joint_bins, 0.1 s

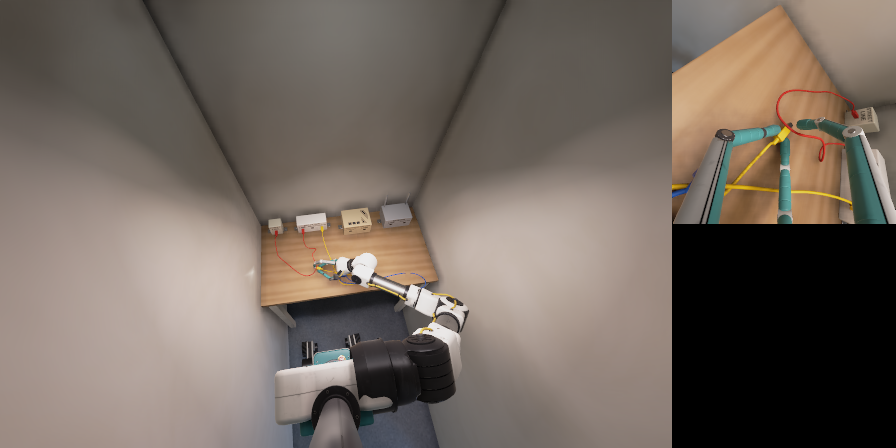R joints 22 40 -62 102 59 -32 33, 498 10 18, 28 72 -64, 92 -1 39, 23, tips 0 -12 200, 25 14 199, -9 7 199. Torso joints 537. Base. Camera 40 -17 1226, 50 -7 -86, -14 -99 0

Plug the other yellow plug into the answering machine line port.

128 129 128 129 128 128 129 23 128 128 128 124 126 128 128 128 129 128 128 128 128
